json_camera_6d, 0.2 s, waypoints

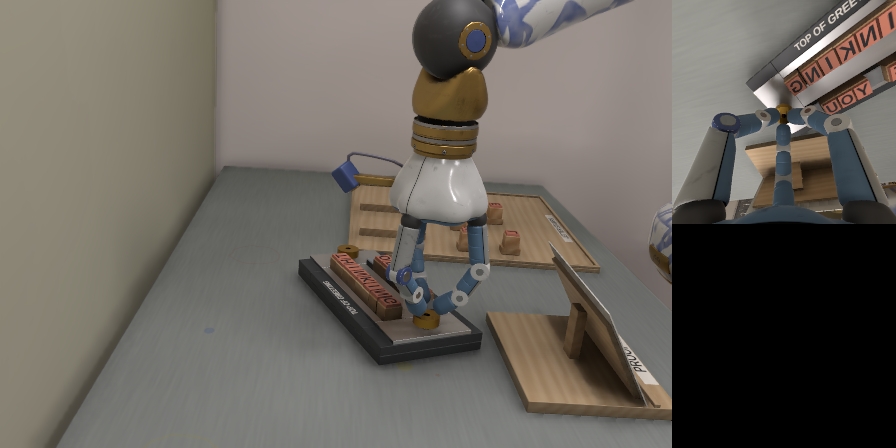R 90 74 701, -6 95 32, 70 -19 69, 11, tips 0 -14 144, 11 7 144, -12 6 144. Base. Camera 347, 6 -94 -32
{"arm": {"position": [0.090, 0.074, 0.701], "rotation": [-0.715, -0.261, 0.649, 0.697, -0.192, 0.691], "gripper": 0.011, "thumb": [0.000, -0.014, 0.144], "index": [0.011, 0.007, 0.144], "middle": [-0.012, 0.006, 0.144]}, "base": [0.000, 0.000, 0.000]}

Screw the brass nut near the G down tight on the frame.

{"arm": {"position": [0.090, 0.072, 0.701], "rotation": [-0.945, -0.155, 0.288, 0.322, -0.290, 0.901], "gripper": 0.031, "thumb": [0.000, -0.023, 0.147], "index": [0.020, 0.012, 0.147], "middle": [-0.020, 0.011, 0.146]}, "base": [0.000, 0.000, 0.000]}
